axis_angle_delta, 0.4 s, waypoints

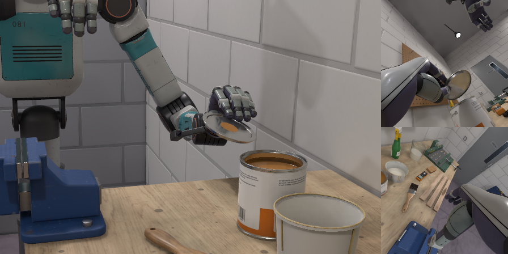R 622 47 323, 0 0 -100, 100 0 0, 93, tips 15 -10 122, 21 103 119, 4 105 123, -13 105 119, -28 101 98. L 554 317 149, 98 -8 -17, -17 2 -99, 0, tips 16 -43 121, 21 -59 122, 4 -53 123, -12 -52 120, -28 -53 107. Camera 1456 -48 379, -92 29 -24, 30 95 2

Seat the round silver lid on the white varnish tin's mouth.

right position: 0.0 0.0 0.0; rotation: 0.00 0.65 0.76 0.1
left position: 6.5 3.8 -0.4; rotation: 0.01 0.63 0.77 5.2; thumb: 0.0 -1.3 -0.5; index: -0.1 0.8 -0.2; middle: 0.0 1.0 -0.5; ring: 0.0 0.0 0.0; little: 0.0 0.0 0.0
